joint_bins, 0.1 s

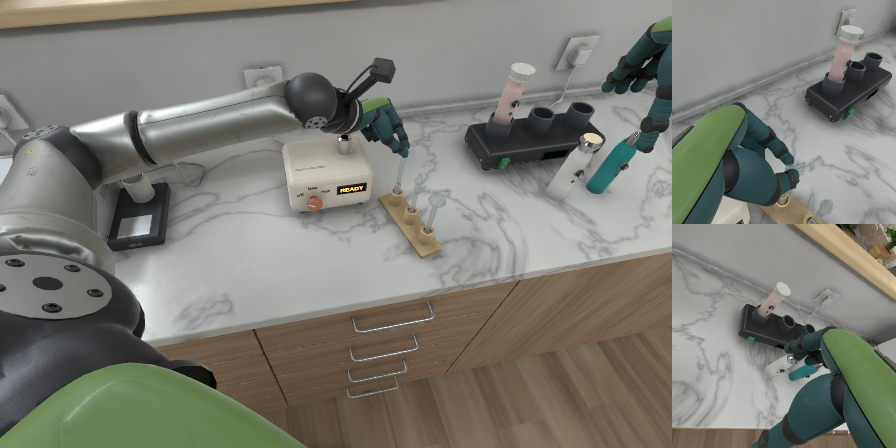R joints 84 16 -56 85 60 -91 31, 615 0 1195, 0 0 -100, 89 46 0, 96, tips 15 -12 123, 21 106 124, 4 106 125, -13 107 122, -28 104 102. L joints 42 65 -45 113 48 -50 87, 587 265 1023, 28 -59 -76, -90 -44 1, 0, tips 15 -36 124, 17 -56 125, 6 -45 63, -10 -43 56, -22 -41 51. Camera 109 46 1445, 49 38 -78, 62 -79 0

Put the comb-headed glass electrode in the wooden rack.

128 128 128 128 128 128 128 255 128 128 128 128 128 128 128 128 128 128 128 128 128 128 128 127 128 128 128 128 129 128 1 128 128 128 128 128 128 128 128 128 128 128 128 128 128 128
